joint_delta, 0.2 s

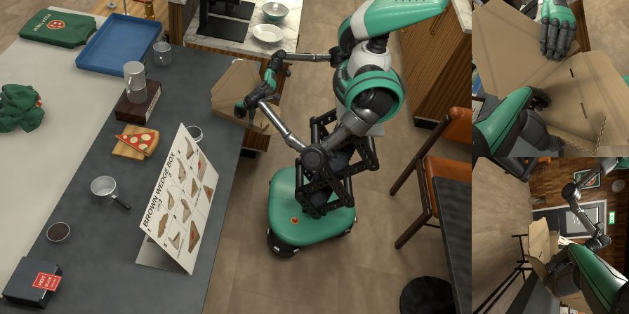R joints -3 36 -11 115 87 -60 -110, 405 -106 913, 60 39 -70, -35 91 20, 0, tips 15 35 124, 23 48 124, 5 48 124, -12 47 122, -27 49 109. L joints 29 19 -32 101 45 -88 -28, 442 51 903, -5 15 -99, -38 91 16, 73, tips 15 -2 124, 19 -93 124, 4 -87 125, -12 -85 122, -28 -87 109. Torso joints 330. Base. Camera 481 1262 2096, -1 -64 -77, -99 -11 10

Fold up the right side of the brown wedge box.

R493497499505494508509500t503524490i496487493m501496498r501496498l500500500 L509494484474492489497485t500495500i501503501m500500500r500500500l500500500 B500500500
